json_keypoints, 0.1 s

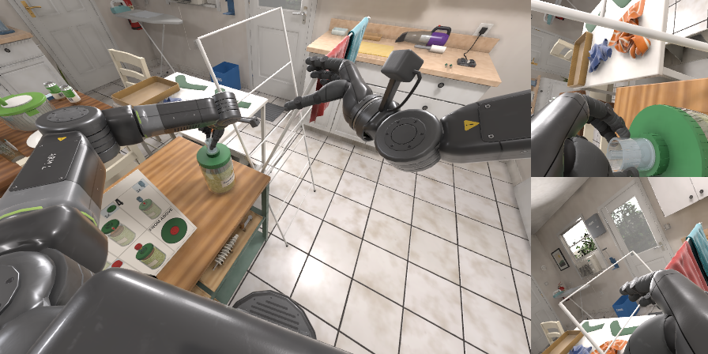R 453 68 530, 25 93 -27, 93 -15 33, 96, tips 15 -12 123, 21 106 124, 4 106 125, -13 107 122, -28 104 102. L 526 375 244, -23 35 -91, -84 -54 1, 30, tips 16 -24 124, 24 -69 125, 6 -70 125, -10 -43 56, -22 -42 51. Base. Camera 67 25 703, 61 19 -77, 29 -96 0
{"right": {"points": [423.1, -43.4, 562.9, 398.7, 77.0, 511.1, 506.9, 59.3, 549.1], "thumb": [14.9, -12.0, 123.1], "index": [21.1, 105.6, 124.2], "middle": [3.9, 106.3, 125.3], "ring": [-12.5, 106.7, 121.6], "little": [-28.2, 104.4, 102.2]}, "left": {"points": [554.4, 332.1, 352.3, 505.0, 361.0, 243.8, 547.4, 388.3, 243.5], "thumb": [15.7, -24.1, 124.0], "index": [24.2, -68.9, 124.7], "middle": [6.3, -70.0, 124.9], "ring": [-10.2, -42.6, 56.3], "little": [-22.0, -42.0, 51.1]}, "base": [0.0, 0.0, 0.000]}

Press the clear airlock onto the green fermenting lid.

{"right": {"points": [422.2, -43.9, 563.0, 397.9, 76.5, 511.4, 506.1, 58.8, 549.5]}, "left": {"points": [554.3, 331.6, 353.0, 503.9, 359.8, 244.4, 548.9, 388.9, 244.3], "thumb": [15.6, -22.0, 124.1], "index": [24.4, -71.4, 125.0], "middle": [6.5, -72.4, 125.1], "ring": [-10.5, -42.1, 55.7], "little": [-21.5, -41.6, 51.2]}, "base": [0.0, 0.1, 0.000]}
